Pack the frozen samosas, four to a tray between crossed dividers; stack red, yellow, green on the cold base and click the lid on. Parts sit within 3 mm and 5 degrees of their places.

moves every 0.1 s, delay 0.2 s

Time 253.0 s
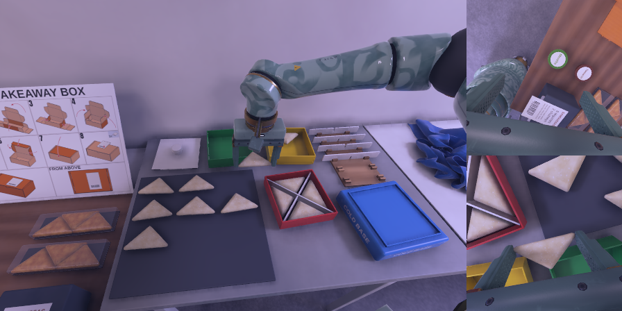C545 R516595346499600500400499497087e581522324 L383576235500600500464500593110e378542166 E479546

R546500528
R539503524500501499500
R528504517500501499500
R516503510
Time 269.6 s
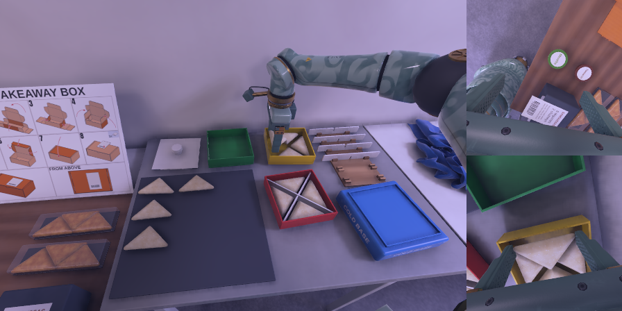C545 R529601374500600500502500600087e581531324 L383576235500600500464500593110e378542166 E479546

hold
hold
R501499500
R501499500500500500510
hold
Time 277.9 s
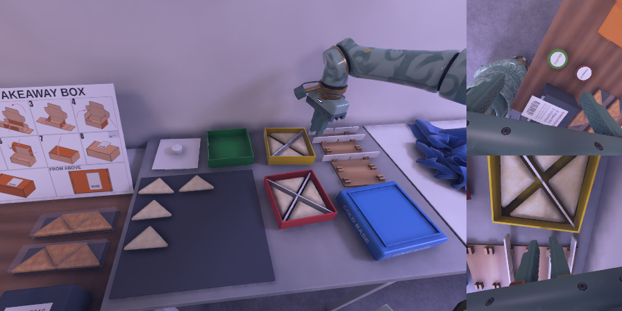C545 R565596378500600500471500596016e600529315 L383576235500600500464500593110e378542166 E479546

R513503504501506500500
hold
R500499500
hold
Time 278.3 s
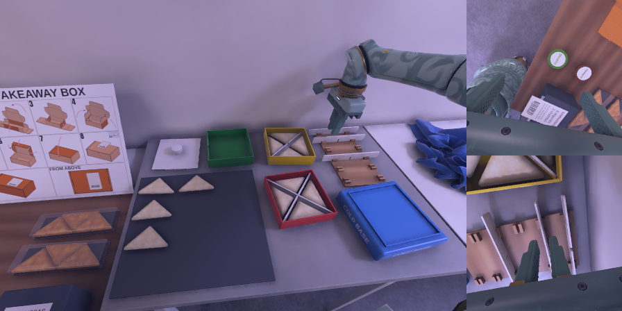C545 R578598383500600500491500600016e601531315 L383576235500600500464500593110e378542166 E479546

R499501500
R499506499
R499512499
R499514499
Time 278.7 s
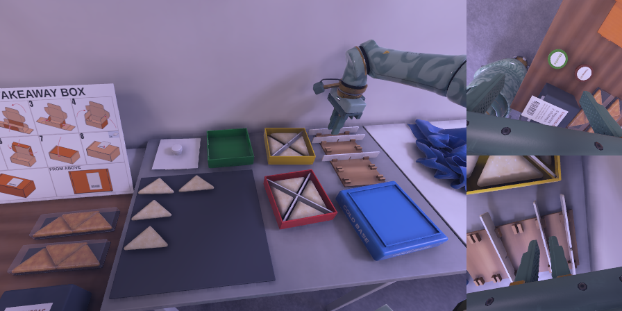C545 R578598383500600501491499600016e601531315 L383576235500600500464500593110e378542166 E479546

R500512500500499500500
R500507499
R500502500500500500500
hold
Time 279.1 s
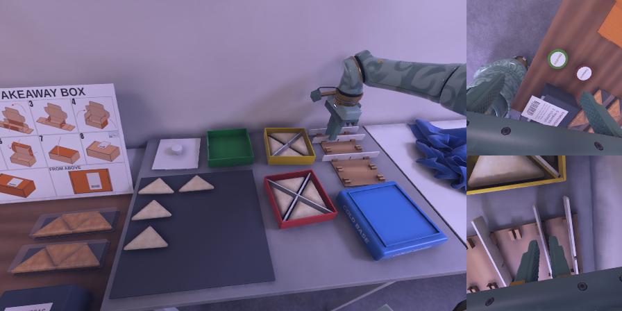C545 R578604383500600500490500600016e600534315 L383576235500600500464500593110e378542166 E479546

hold
R500499499500500500484
hold
hold
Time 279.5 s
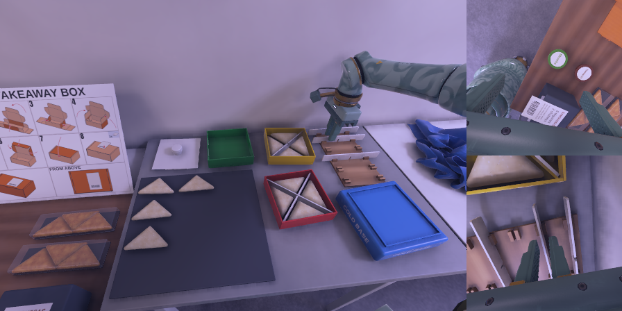C545 R578604383500600500490500600011e600534315 L383576235500600500464500593110e378542166 E479546

hold
R500498500
R500489500
R500479499500502500500
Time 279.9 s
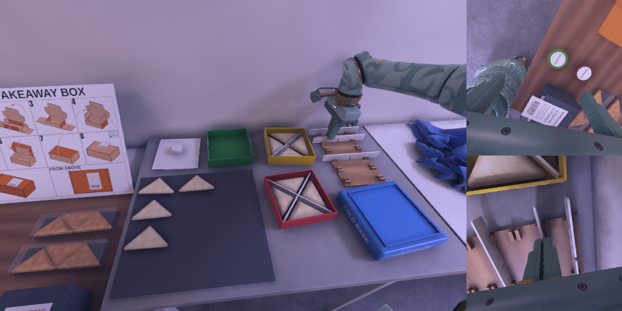C545 R578604383500600500490500600002e600534315 L383576235500600500464500593110e378542166 E479546

R498474492500513500500
R496476484500526500500
R494484479500537500500
R492493476500544500500
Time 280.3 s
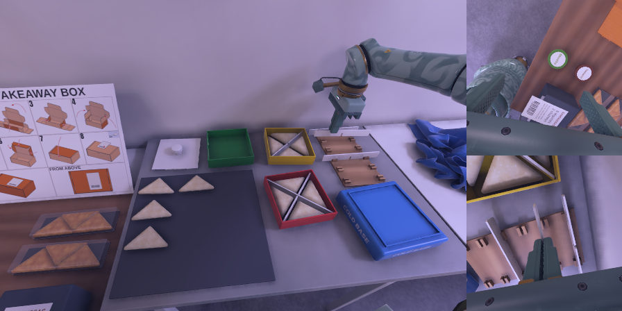C545 R577596380500600501505499600002e602531314 L383576235500600500464500593110e378542166 E479546

R492497477500547500500
R491498479499548500500e509498492
R490499481499549500500
R490498483500548500500
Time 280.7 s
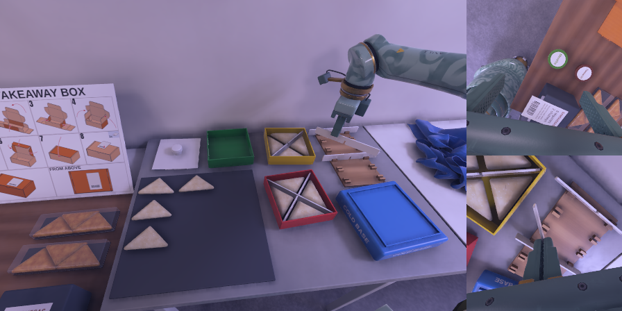C545 R574592371501600501566499575002e609530308 L383576235500600500464500593110e378542166 E479546

R490499485500548500500
R490498487500548500500
R488498490500548500500
R488499492500548500500
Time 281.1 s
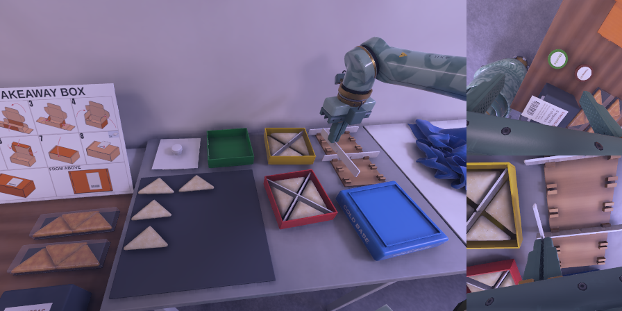C545 R569592363501600500599499512002e612530306 L383576235500600500464500593110e378542166 E479546

R488499494500548500500
R487498495500548500500
R486498498500548500500
R486499501500548500500e493500507
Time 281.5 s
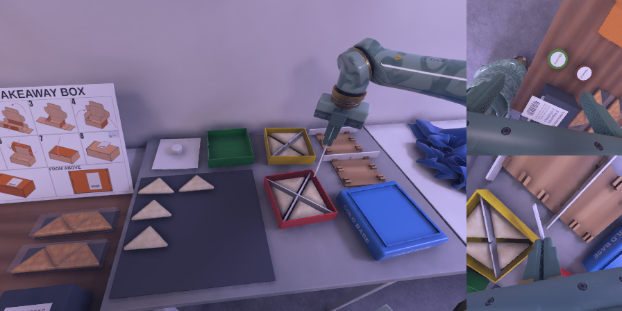C545 R564591360500600500582500442002e612532306 L383576235500600500464500593110e378542166 E479546

R486500503500548500500
R485500505500548500500
R484501508500548500500
R484503510500548500500
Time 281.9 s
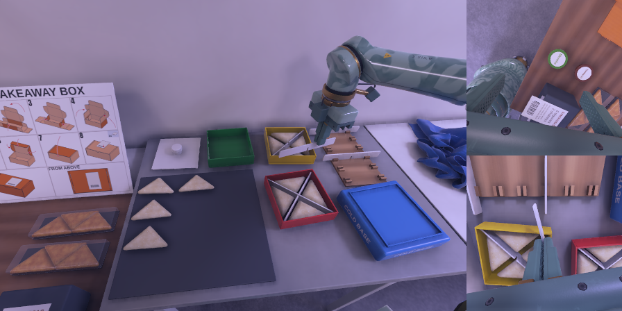C545 R558590361500600500522500402002e609532308 L383575235500600500464500593110e378542166 E479546

R484504511500547500500
R485504510501543500500
R489503508501533500500
R493501505500522500500
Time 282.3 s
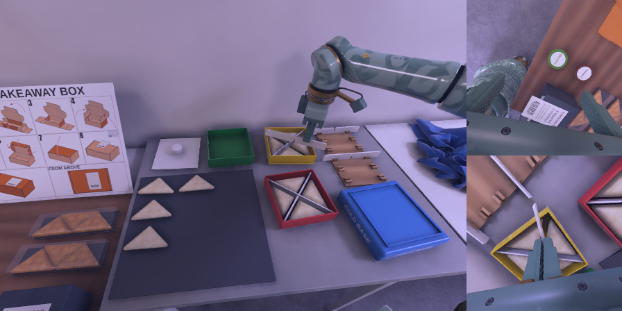C545 R550592365500600499452499412002e603534313 L383575235500600500464500593110e378542166 E479546

R497500503500511500500
hold
hold
hold
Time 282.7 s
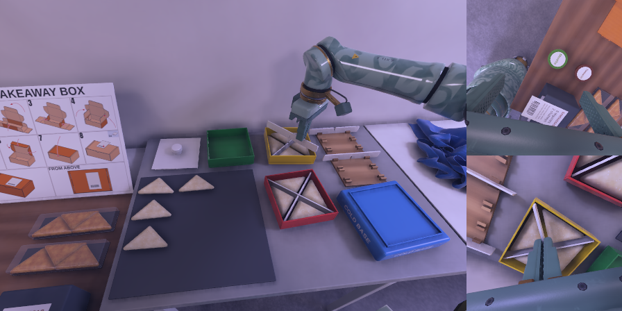C545 R548593367499600500430499429002e599536316 L383575235500600500464500593110e378542166 E479546

R500502500501501500500
R500505501
R500507500501501500500
R500509499
R501509500
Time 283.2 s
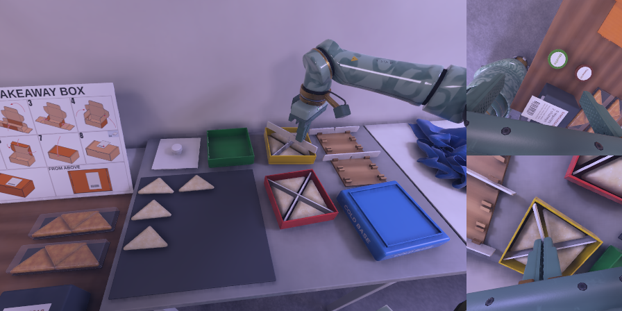C545 R548594368499600501429500430002e599537316 L383575235500600500464500593110e378542166 E479546

R501509500
R500509499
R500509499
R500509500
